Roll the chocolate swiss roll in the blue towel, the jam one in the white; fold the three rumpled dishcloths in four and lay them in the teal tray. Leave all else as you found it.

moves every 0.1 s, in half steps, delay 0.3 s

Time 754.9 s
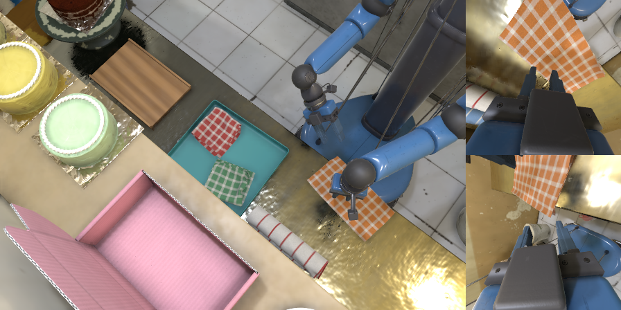C570 R569799365543560433429569515050e602746457 L570798319500600500596500474030e641745356

R502510502494520484500 L480506516500522500500
R500512502492522482500 L480506518500522500500
R500514500492522482500 L480508518500522500500
R502516500492520484500 L478508518500524500500
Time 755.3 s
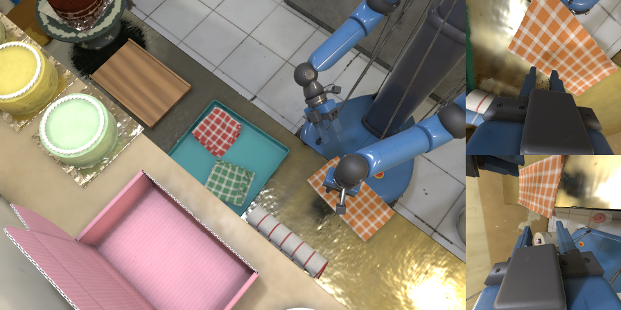C570 R570801365539551423441578521050e605745458 L565798323500600500591500458030e638744356

R502516500494520484500 L478510518500524500500
R502516500494520484500 L478510520500524500500
R502518500492520484500 L480512520500524502500
R500518500492520484500 L480512518500522502500
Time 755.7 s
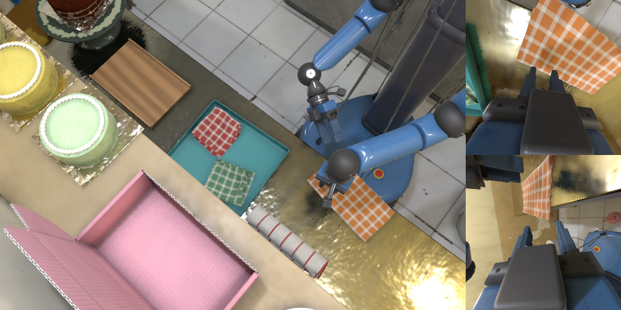C570 R570804365532541415455586525050e607744459 L561800327500600500582500443030e635743356

R500514500494518486500 L482510516500520500500
R502512500496512490500 L486506512500514500500
R500508500498508494500 L490504510500510500500
R500504500
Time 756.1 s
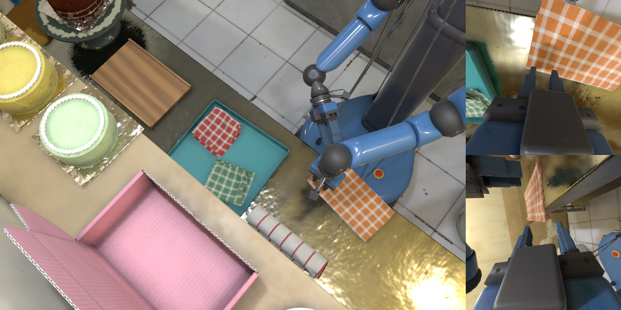C570 R570808365523533408471592526050e608744460 L556803331500600500571500429030e632742357

R502502500500502498500 L500500502500502500500
R500500500 L500500500
hold
hold
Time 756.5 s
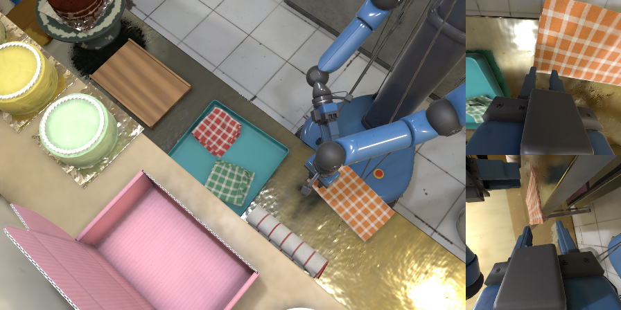C570 R570810365518530406477594526050e608744461 L554804333500600500564500424030e630742357

R504500496 L502500500
R506500490 L502502500
R508502486 L502504500
R510504482 L502506500
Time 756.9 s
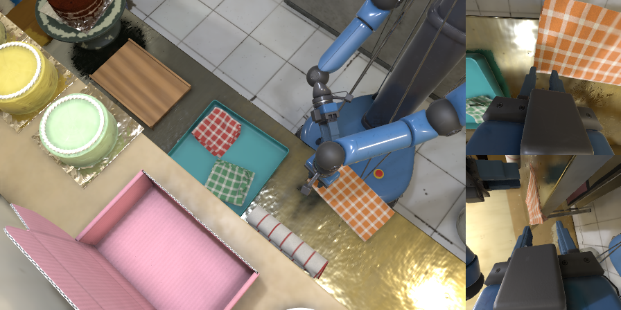C570 R570810365518530406478594526050e608744461 L554804333500600500564500423030e630742357

R510504482 L504508500
R508504482 L502508500
R508504482 L502506500
R508504480 L502506500
